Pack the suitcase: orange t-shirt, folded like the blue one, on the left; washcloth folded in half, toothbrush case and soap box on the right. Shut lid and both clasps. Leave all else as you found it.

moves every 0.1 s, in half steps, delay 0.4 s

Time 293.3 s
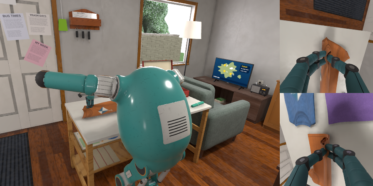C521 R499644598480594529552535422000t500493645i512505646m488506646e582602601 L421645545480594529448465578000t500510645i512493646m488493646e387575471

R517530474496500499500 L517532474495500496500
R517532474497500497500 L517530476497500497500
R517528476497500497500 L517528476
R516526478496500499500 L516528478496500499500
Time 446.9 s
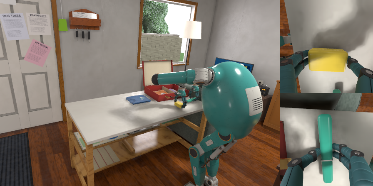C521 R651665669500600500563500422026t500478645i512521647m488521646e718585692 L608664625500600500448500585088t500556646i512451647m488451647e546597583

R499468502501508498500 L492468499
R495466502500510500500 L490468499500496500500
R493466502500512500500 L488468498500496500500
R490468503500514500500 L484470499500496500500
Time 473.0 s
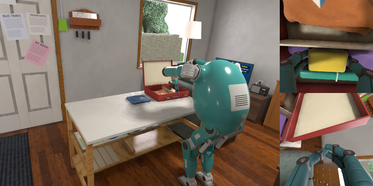C521 R623612784415545527473418550000t500495645i512505646m488503646e704588700 L608665712500600500453500588094t500559645i512448646m488448646e574595647

Lt500498500
hold
hold
hold
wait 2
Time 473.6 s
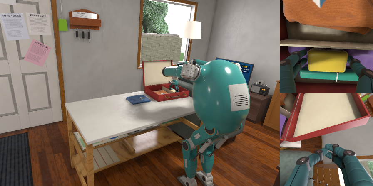C521 R623612784415545528473418550000t500495645i512505646m488503646e704588700 L608665712500600500453500588102t500560645i512442646m488441646e573595647

hold
L500498500
L500496500
L500492500
L500488500
L500482500
L500476500
L500474500
L500472500
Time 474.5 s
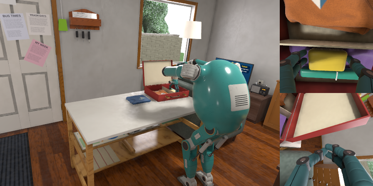C521 R623612784415545527473418550000t500495645i512505646m488503646e704588700 L608664712500600500453500588102t500560645i512442646m488441646e573594647

L500470500
L500466500
L500464500
L500462500
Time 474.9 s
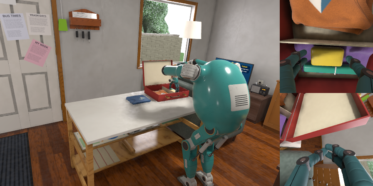C521 R623612784415545527473418550000t500495645i512505646m488503646e704588700 L608659712500600500453500588102t500560645i512442646m488441646e572592647

L500460500
L500458500
L500462500
L500480500
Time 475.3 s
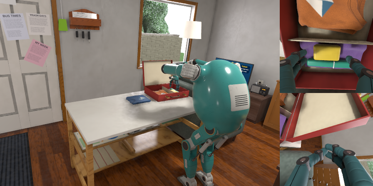C521 R623612784415545527473418550000t500495645i512505646m488503646e704588700 L608651712500600500453500588102t500560645i512442646m488441646e571588648

hold
hold
hold
L490498492503500499500t500497500i500503500m500503500
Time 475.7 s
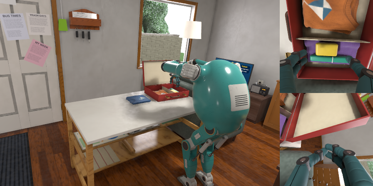C521 R623612784415545527473418550000t500495645i512505646m488503646e704588700 L608643712500600500453500588102t500560645i512442646m488441646e570583648

L480496485505502498500t500495500i500506500m500505500
L470494481507502498500t500495500m500506500
L469492481509502499500t500496500i500506500m500506500
L465492479509502499500i500506500m500506500
L461492478509502499500t500498500i500506500m500506500
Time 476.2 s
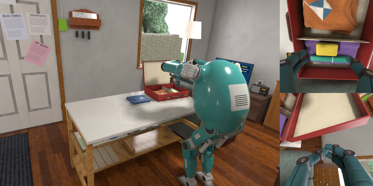C521 R623612784415545527473418550000t500495645i512505646m488503646e704588700 L608643712500600501453499588101t500560645i512442646m488442646e568583647

L459490478509504499500t500497500i500506500m500506500
L455488476511504499500t500496500i500506500m500506500
L453490476511504499500t500496500i500506500m500506500
L451490477511504498500t500496500i500505500m500505500
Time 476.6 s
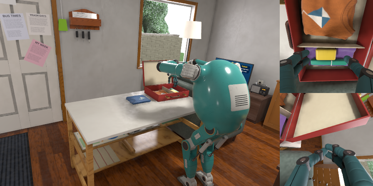C521 R623612784415545527473418550000t500495645i512505646m488503646e704588700 L601641708501600507454494589089t500555645i512449646m488449646e558583641

L448488478513504498500t500496500i500505500m500505500
L446488479513504498500t500495500i500505500m500505500
L447486482513504498500t500495500i500505500m500505500
L446486484515504499500t500495500i500505500m500505500
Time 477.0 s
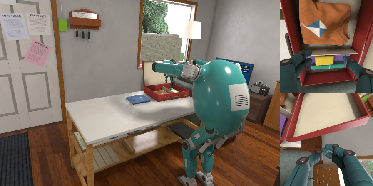C521 R623612784415545527473418550000t500495645i512505646m488503646e704588700 L591639703502599516457487589078t500551645i512456646m488456646e546582633

L444486483515504499500t500495500i500505500m500505500
L444484485515504499500t500495500i500505500m500505500
L443484487515506499500t500495500i500505500m500505500
L444486489515506499500t500495500i500505500m500505500
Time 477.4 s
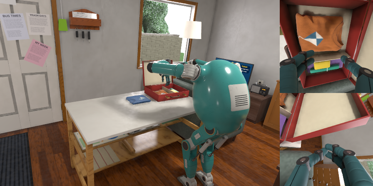C521 R623612784415545527473418550000t500495645i512505646m488503646e704588700 L579636698504597526459478589067t500546645i512462646m488461646e536581621

L446484492516504497500t500495500i500505500m500505500
L447482494516504497500t500495500i500505500m500505500
L448484497517504500500t500495500i500505500m500505500
L449484500517506500500t500495500i500505500m500505500
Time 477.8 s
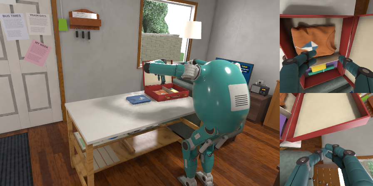C521 R623612784415545527473418550000t500495645i512505646m488503646e704588700 L567633695505593537462468587056t500540645i512467646m488467646e528579608

L453484501518506498500t500495500i500504500m500505500
L454482503518504498500t500495500i500504500m500505500
L458482505515504499500t500495500i500504500m500505500
L459482509515504499500t500495500i500504500m500504500
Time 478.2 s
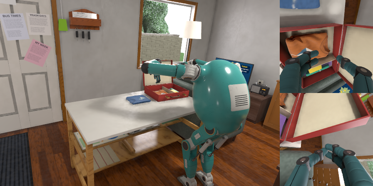C521 R623612784415545527473418550000t500495645i512505646m488503646e704588700 L555629694508587548464457583044t500534645i512473646m488472646e524578596

L460484512518506498500t500496500i500504500m500505500
L461484516518506498500t500496500i500504500m500504500
L459482520515504499500t500496500i500504500m500504500
L459482522515504499500t500496500i500504500m500505500
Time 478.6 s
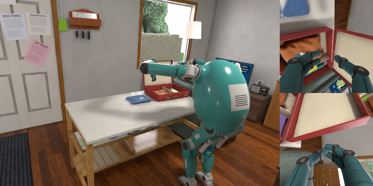C521 R623612784415545527473418550000t500495645i512505646m488503646e704588700 L545625695511580559467447578033t500528645i512478646m488478646e522577588

L459484526515504499500t500496500i500504500e501504504
L459484528515504499500t500496500i500504500m500505500
L458484530515504499500t500496500i500504500m500505500
L460486531515504499500t500496500i500504500m500505500
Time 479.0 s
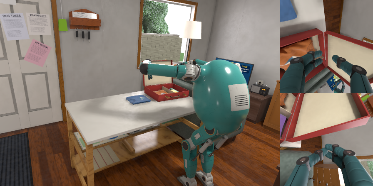C521 R623612784415545527473418550000t500495645i512505646m488503646e704588700 L536621699515572568469439573024t500523645i512482646m488483646e521577585

L462486531513504498500t500496500i500504500m500505500
L463484534513504498500t500496500i500505500m500505500
L465484534513502500500t500496500i500505500m500505500
L467486533513502500500t500496500i500505500
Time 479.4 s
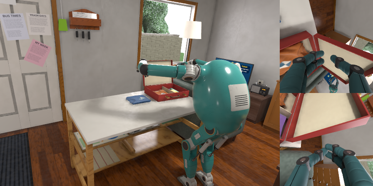C521 R623612784415545528473418550000t500495645i512505646m488503646e704588700 L527617705518564575471431566014t500518645i512487646m488488647e521579586

L472488533511502499500t500496500i500504500
L474490531511502499500t500496500
L478488528511502499500t500496500
L478490526509502499500t500496500
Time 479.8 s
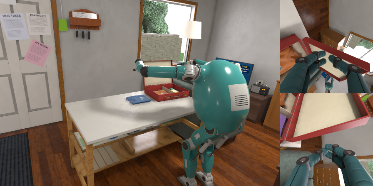C521 R623612784415545528473418550000t500495645i512505646m488503646e704588700 L519613712521556580472425560004t500514645i512492647m488494647e523584592

L481490525506502500500t500499500i500501500m500501500
L485492520506502500500t500495498i500505498m500505498
L492496512t500490495i500509496m500509496
Lt500487493i500511495m500511495
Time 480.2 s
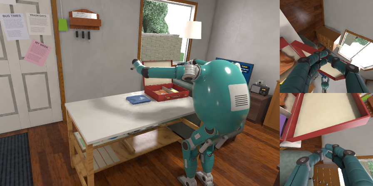C521 R623612784415545528473418550000t500495645i512505646m488503646e704588700 L513610719523549584472420554000t500509645i512495647m488496647e526588600

Lt500493497i500505498m500505498
Lt500501500i500500501m500500499
Li500499500m500499500
R496500499 L502502501t500499500i500501500m500501500
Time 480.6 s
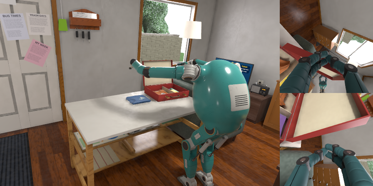C521 R623612784415545528473418550000t500495645i512505646m488503646e704588700 L510609724525545586473418551000t500506645i512498646m488498646e528589606

R491498497 L505502504i500501499m500501500
R487498495 L509504505
R485496495 L511504506
R483496494 L513504506
R481496494 L513504506
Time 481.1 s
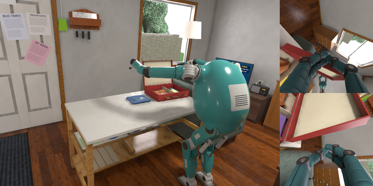C521 R623612784415545528473418550000t500495645i512505646m488503646e704588700 L510609724524545586473418551000t500507645i512498646m488497646e528589606

R481498494 L512506508
R482498496 L510504508
R486498497 L509502505
R491498497 L506502502
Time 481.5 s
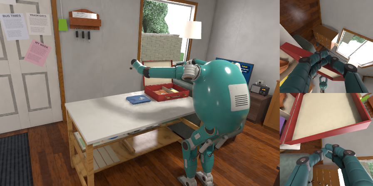C521 R619612783415545527473418550000t500495645i512505646m488503646e702588700 L512610725524545586473418551000t500506645i512497646m488497646e529589607

L504502501
R498500499
hold
hold
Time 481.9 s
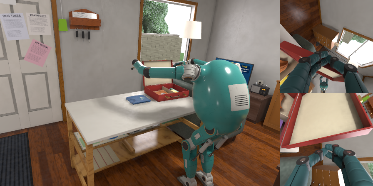C521 R616611782415545527473418550000t500495645i512505646m488503646e700587700 L515611726524545586473418551000t500506645i512497646m488497646e529590607

hold
R499500497 L502500501
R497500497 L503500503
L503500503
R496500499 L504500501
